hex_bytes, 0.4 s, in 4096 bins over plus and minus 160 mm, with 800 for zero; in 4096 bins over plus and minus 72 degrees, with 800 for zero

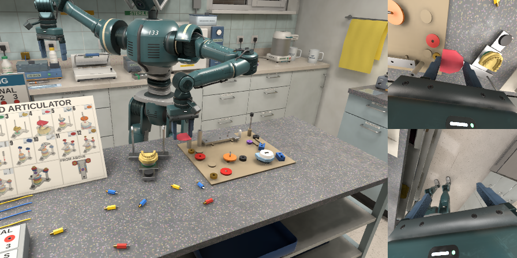R -612 259 1262, 0 100 0, -92 0 40, 110. L -28 482 964, 1 100 1, -93 1 -37, 53. Base. Camera 600, 1 43 90, 100 -3 0

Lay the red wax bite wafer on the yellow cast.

8008008008008008000007D7B827317F88053948B6800800800
